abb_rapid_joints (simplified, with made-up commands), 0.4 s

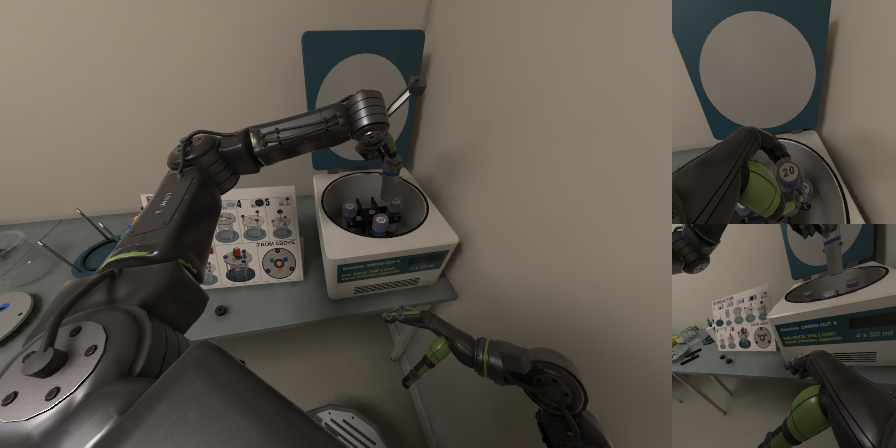R joints 11 29 -30 126 -106 68 -152, 284 14 957, -52 63 -57, 78 63 -2, 96, tips 15 -12 123, 21 106 124, 4 106 125, -13 107 122, -28 104 102. L joints 92 42 -77 98 50 -81 113, 626 181 1149, 41 -41 -82, -69 -72 1, 38, tips 19 -19 124, 23 -72 125, 6 -71 125, -10 -43 56, -22 -42 51. Torso joints 459. Base. Head 30 44. Camera 95 42 1432, 63 36 -69, 50 -87 0
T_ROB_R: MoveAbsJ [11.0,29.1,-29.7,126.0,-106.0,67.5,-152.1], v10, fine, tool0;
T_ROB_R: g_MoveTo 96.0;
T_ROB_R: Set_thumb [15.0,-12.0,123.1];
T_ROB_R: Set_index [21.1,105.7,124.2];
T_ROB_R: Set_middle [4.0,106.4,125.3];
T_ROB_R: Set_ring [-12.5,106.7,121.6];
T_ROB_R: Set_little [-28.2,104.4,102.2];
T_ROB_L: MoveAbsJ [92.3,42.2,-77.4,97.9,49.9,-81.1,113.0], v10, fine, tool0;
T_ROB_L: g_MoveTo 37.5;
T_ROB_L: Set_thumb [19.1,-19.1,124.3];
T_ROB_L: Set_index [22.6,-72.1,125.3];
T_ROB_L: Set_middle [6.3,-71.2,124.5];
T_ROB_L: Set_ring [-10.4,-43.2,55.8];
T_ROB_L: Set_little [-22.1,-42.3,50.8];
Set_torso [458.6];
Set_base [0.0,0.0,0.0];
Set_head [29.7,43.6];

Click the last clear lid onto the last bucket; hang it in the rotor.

T_ROB_R: MoveAbsJ [11.2,29.1,-29.6,126.4,-106.0,67.8,-151.7], v10, fine, tool0;
T_ROB_R: Set_index [21.1,105.6,124.3];
T_ROB_R: Set_middle [3.9,106.3,125.3];
T_ROB_R: Set_ring [-12.6,106.7,121.6];
T_ROB_L: MoveAbsJ [91.5,33.8,-82.0,79.3,41.5,-87.8,126.4], v300, fine, tool0;
T_ROB_L: g_MoveTo 22.4;
T_ROB_L: Set_thumb [19.2,-37.2,120.3];
T_ROB_L: Set_index [21.6,-63.0,123.3];
T_ROB_L: Set_middle [6.4,-63.1,121.8];
T_ROB_L: Set_ring [-10.8,-42.7,55.5];
T_ROB_L: Set_little [-21.7,-42.3,50.7];
Set_torso [456.1];
